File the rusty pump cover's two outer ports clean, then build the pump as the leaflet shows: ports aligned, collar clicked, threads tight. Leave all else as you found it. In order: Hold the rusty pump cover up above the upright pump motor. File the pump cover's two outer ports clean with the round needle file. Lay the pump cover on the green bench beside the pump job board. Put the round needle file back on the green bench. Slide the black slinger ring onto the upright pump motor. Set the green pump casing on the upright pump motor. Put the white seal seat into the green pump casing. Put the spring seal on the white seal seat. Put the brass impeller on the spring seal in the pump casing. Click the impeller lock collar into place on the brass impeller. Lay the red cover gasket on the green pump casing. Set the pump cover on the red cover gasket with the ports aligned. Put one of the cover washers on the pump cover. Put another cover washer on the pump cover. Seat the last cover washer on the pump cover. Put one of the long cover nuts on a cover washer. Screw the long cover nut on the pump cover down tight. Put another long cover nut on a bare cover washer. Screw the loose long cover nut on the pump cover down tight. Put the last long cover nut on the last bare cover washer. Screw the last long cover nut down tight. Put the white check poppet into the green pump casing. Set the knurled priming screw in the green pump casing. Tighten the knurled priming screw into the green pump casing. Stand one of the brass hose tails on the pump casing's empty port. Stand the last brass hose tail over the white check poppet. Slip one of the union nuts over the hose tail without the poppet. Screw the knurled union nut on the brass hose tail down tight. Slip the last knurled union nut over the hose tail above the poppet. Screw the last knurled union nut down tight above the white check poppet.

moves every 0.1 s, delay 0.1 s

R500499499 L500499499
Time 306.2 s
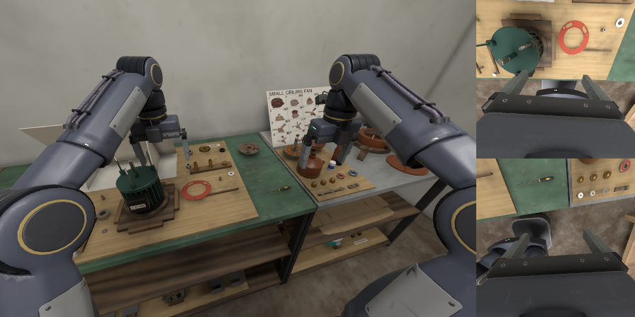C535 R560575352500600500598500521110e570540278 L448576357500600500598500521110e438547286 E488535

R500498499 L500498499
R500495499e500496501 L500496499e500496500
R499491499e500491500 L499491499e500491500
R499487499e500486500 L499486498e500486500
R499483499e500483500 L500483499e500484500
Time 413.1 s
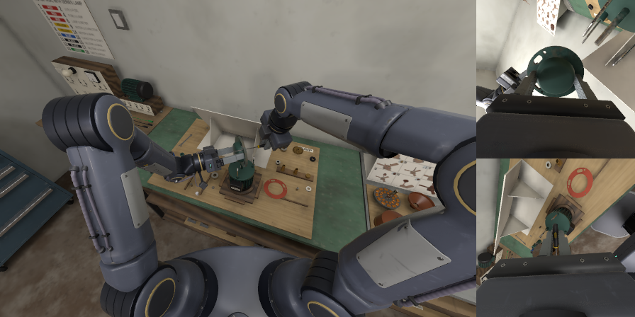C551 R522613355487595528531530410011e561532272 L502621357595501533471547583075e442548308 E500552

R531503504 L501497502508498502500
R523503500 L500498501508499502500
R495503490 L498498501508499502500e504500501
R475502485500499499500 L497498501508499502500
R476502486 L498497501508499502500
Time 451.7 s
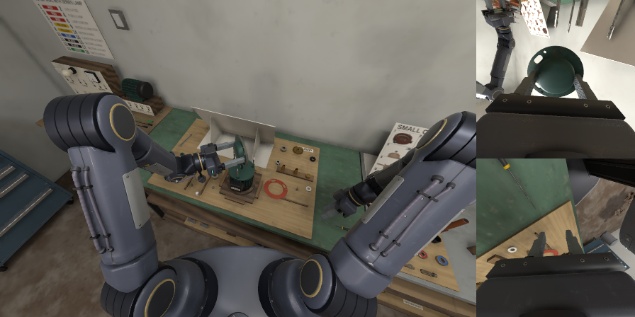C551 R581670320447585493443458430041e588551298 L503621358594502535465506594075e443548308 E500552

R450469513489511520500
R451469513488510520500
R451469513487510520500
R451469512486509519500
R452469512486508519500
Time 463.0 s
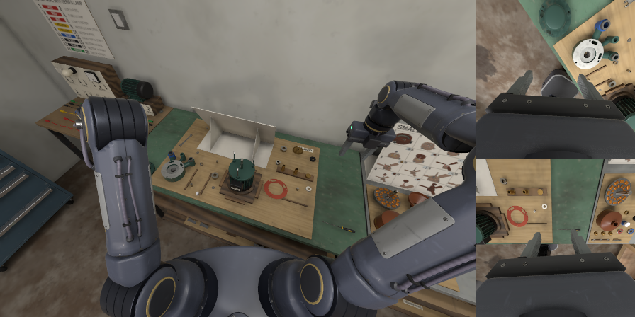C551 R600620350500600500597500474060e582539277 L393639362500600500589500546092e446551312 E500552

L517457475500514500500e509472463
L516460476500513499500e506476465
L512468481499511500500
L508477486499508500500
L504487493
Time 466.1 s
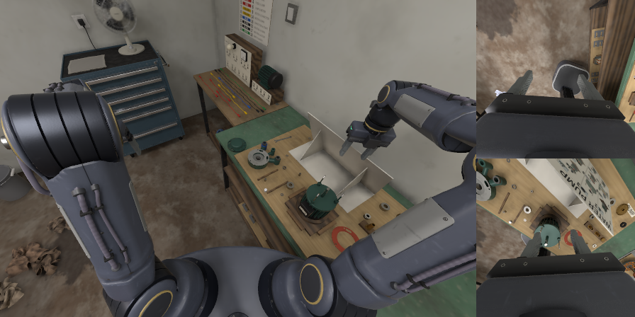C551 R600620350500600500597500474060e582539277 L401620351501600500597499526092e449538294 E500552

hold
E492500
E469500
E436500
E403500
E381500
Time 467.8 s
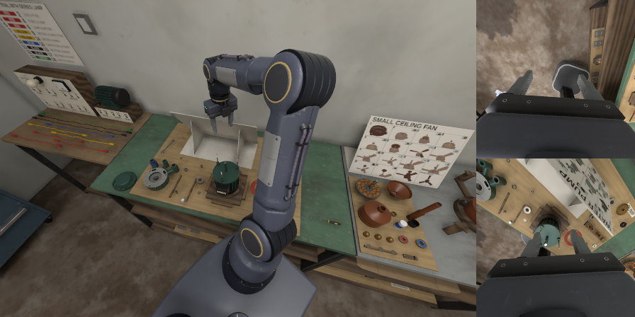C551 R486620387500600500586500552060e526539323 L348620243501600500548499588092e422538238 E454552

R526501505
R538502508500499500500
R546503510
R551503511500499500500
R554503511500499500500
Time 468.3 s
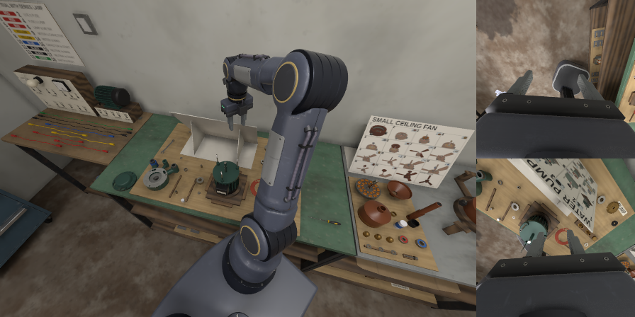C551 R505622392500600500585500553046e530538321 L348620243501600500548499588092e422538238 E454552

R555504511
R553505511500499500500
R551510512500498500500
R550518511
R544527510501499499500
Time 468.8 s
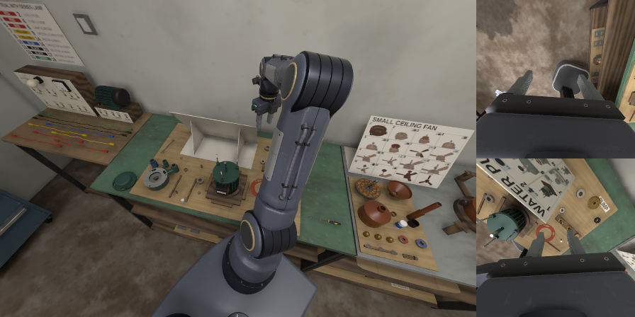C551 R533627398499600499583501555046e533541325 L347620243501600500548499588092e422539238 E454552

R540534508
R536537507
R536539507500499500500
R535540507
R535539507
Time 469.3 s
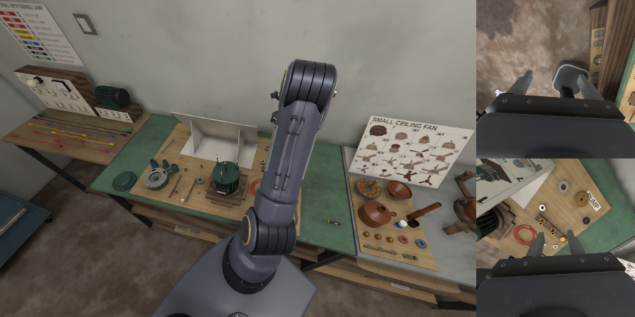C551 R553647403500600499583501556046e536549337 L347620243501600500548499588092e422539238 E454552

R535539507
R535539507501499500500
R535540507
R535539507501499499500
R532536507
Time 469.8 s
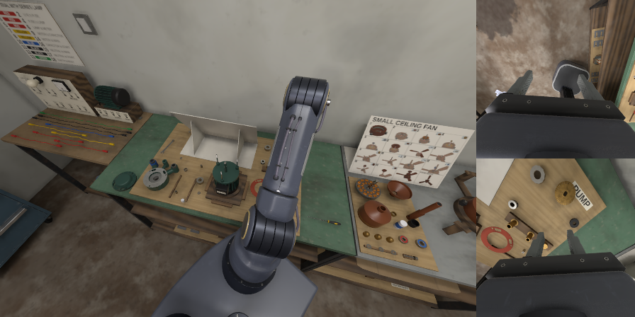C551 R574671407500600500582500558046e543565350 L347620243501600500548499588092e421539238 E454552

R531535506500499500500
R525528504
R518520503
R509508502
hold
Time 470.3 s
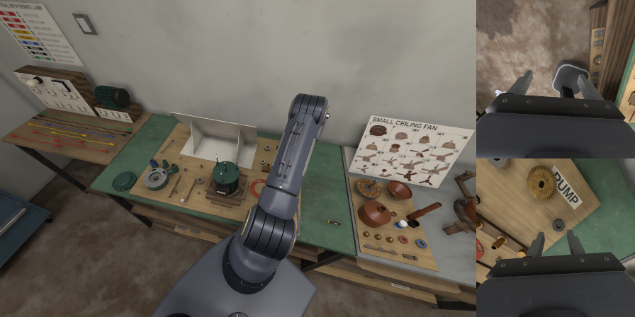C551 R583683410500600499581501558046e550578355 L347620243501600500548499588092e421539238 E454552

R500499498
hold
R500501499
R500508500
R501517501
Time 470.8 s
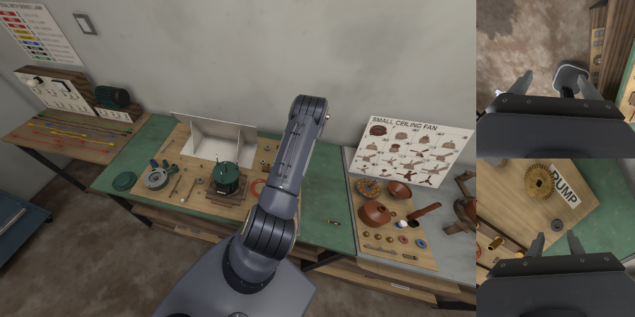C551 R584684410500600500581500558046e551579356 L347620243501600500548499588092e421539238 E454552

R502520502
R501519501
R501515500
R501510499
R500507499
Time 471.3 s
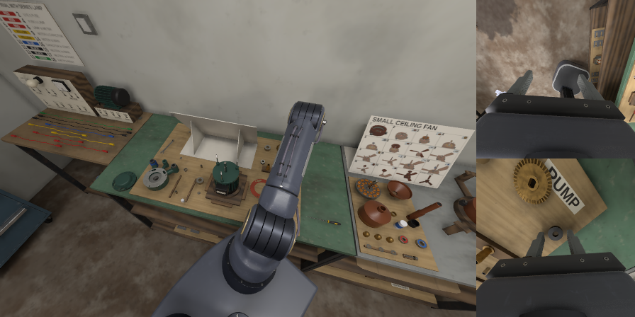C551 R584694411500600499581501558046e552586358 L347620243501600500548499588092e421539238 E454552

R500505499
hold
hold
R500499499501500500460
R499499499500500500460
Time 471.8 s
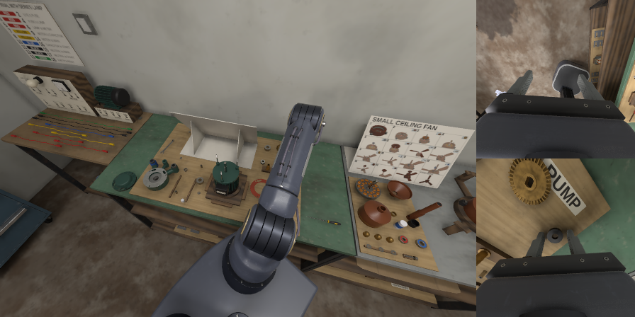C551 R584695411500600500581500558046e552587359 L347620243501600500548499588092e421539238 E454552

R500499499500500500460
R500499499
R500499498500500500469
hold
hold
hold
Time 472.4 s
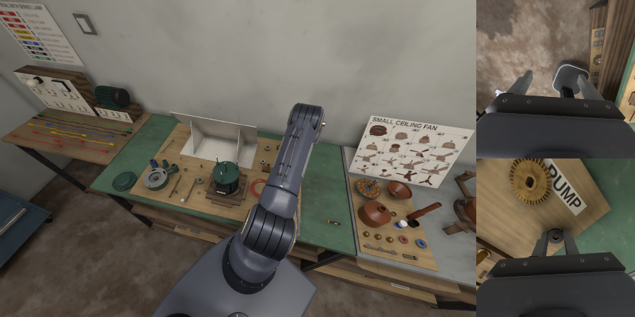C551 R584695411500600500581500558031e552587359 L347620243501600500548499588092e421539238 E454552

hold
hold
R499498499
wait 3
R497487498
R492475495
R481469490
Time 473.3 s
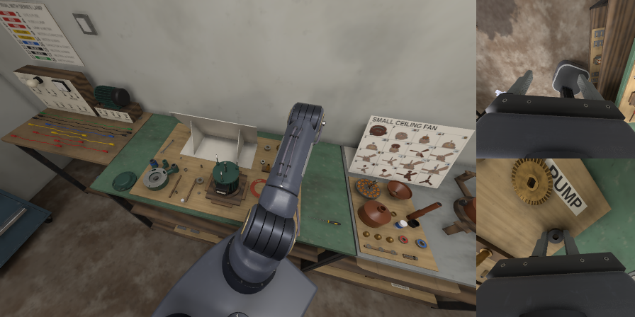C551 R582690410500600500581500558031e551582357 L347620243501600500548499588092e421539238 E454552

R469468484500501500500
R462467481
R460466480500501500500
R459467479
R459466479499501500500
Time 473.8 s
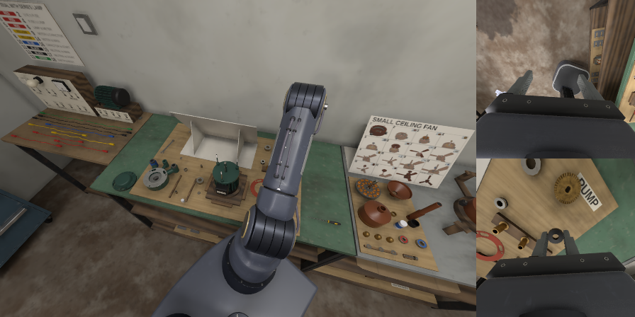C551 R565675402500600501582500557031e540561348 L347620243501600500548499588092e422538238 E454552

R460467480499501500500
R460466480
R460466479500501501500
R459466479499502501500
R459468480
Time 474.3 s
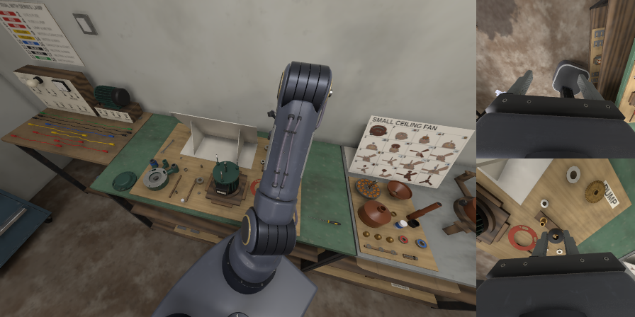C551 R544657392500600500583500556031e533545332 L347620243501600500548499588092e422538238 E454552

R458469480499501500500
R457472479500501500500
R455476477
R454481477500501501500
R453484477
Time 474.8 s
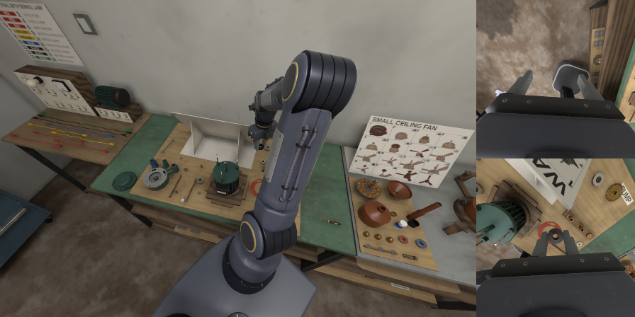C551 R520643381500600500584500554031e533537318 L347620243501600500548499588092e422539238 E454552

R452488476499501500500
R452491477499502500500
R453494477
R456497478500501501500
R466499482
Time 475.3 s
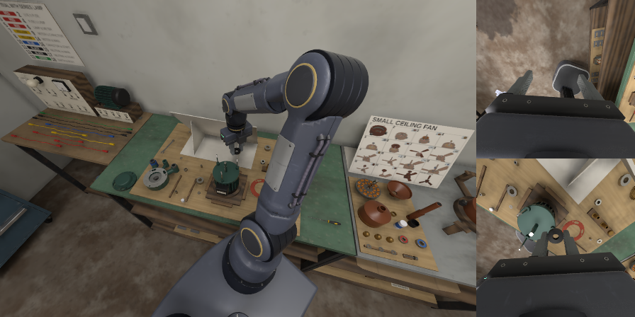C551 R495638369500600500585500552031e532536316 L347620243501600500548499588092e422539238 E454552

R475500487
R487500493
R495500497500501500500
hold
R501499500
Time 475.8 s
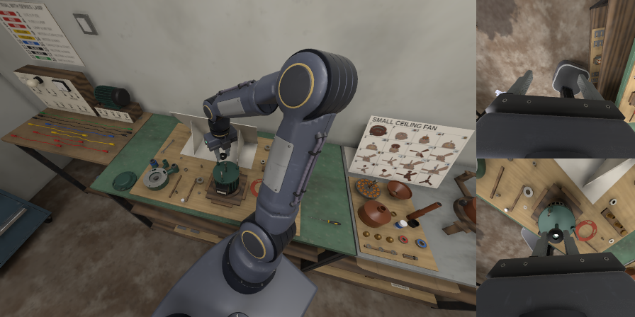C551 R485638365500600500586500551031e530536317 L347620243501600500548499588092e422539238 E454552

hold
hold
R502500500
hold
hold
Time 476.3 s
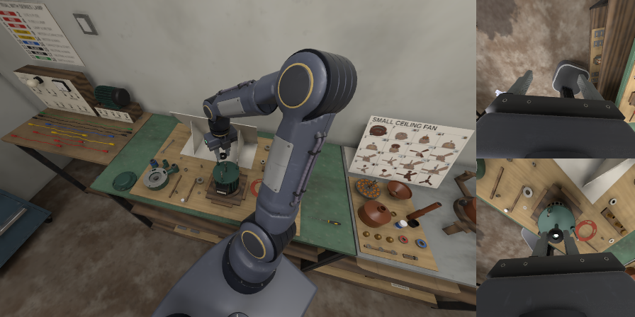C551 R486638365500600500586500551031e530536317 L347620243501600500548499588092e422538238 E454552

hold
R504506495
R506513491
R506515491
R504511494
R502508497
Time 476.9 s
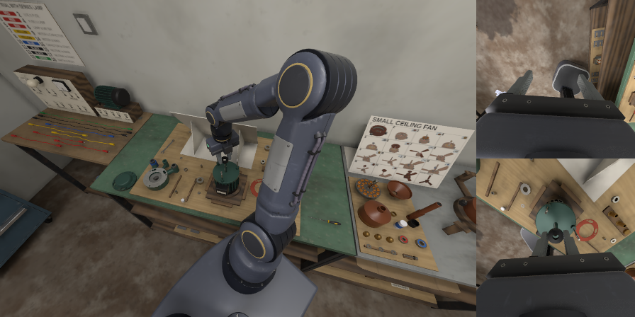C551 R488643362500600500586500551031e530536317 L347620243501600500548499588092e422538238 E454552

R501506498
hold
R501501499
hold
hold
hold
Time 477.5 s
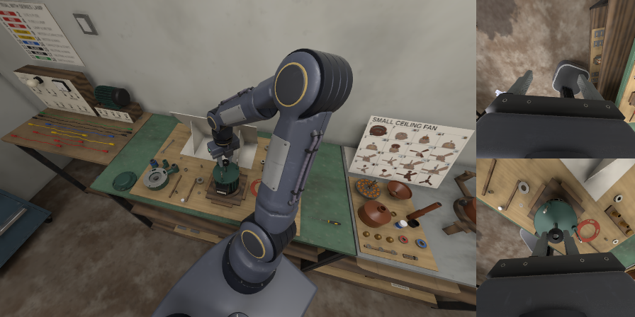C551 R488646362500600500586500551031e529537318 L348620243501600500548499588092e422538238 E454552

hold
hold
R501499498
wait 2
R501508498
R501518498
R501524498
R501524498
R501520499
